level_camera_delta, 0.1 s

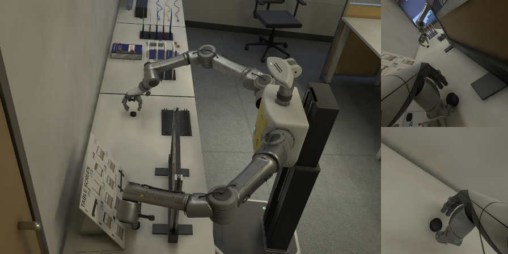R -217 1271 1781, 3 100 2, -99 3 10, 49, tips 13 18 134, 26 83 135, 7 83 135, -11 43 71. L -111 1270 993, 2 100 7, 5 7 -100, 49, tips 13 -18 134, 26 -83 135, 7 -84 135, -11 -44 72. Base. Camera 1317, 6 61 79, 100 -9 0

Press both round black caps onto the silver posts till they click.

R500503500500500500501t500500500m500500500r500500500 L500503500500500500499t500500500r500500499 B500500500
